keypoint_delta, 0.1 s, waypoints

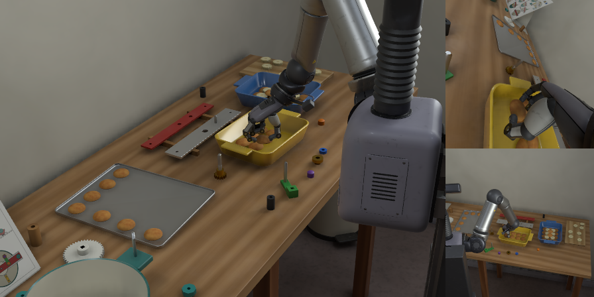R 75 772 1391, 0 100 0, -99 0 -15, 18, tips 14 18 91, 14 59 92, 6 37 57, -8 35 51. Base. Camera 822, -1 49 87, 100 3 0

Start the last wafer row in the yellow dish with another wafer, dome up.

R499531500486499498514499502t499501500i500497499m500500500r500500500 B500500500
